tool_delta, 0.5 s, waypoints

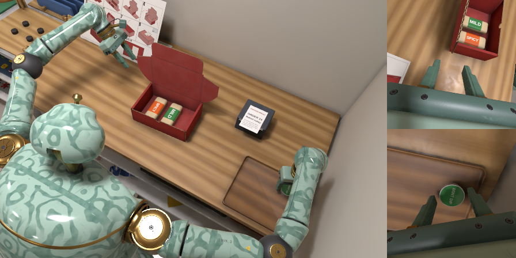R 382 965 403, 0 100 0, 100 0 -9, 62. L -216 842 879, 55 79 -26, -39 -3 -92, 44. Base. Camera 1821, 4 83 55, 100 -5 0

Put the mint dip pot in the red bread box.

R500500506500499500493 L499500500 B500500500
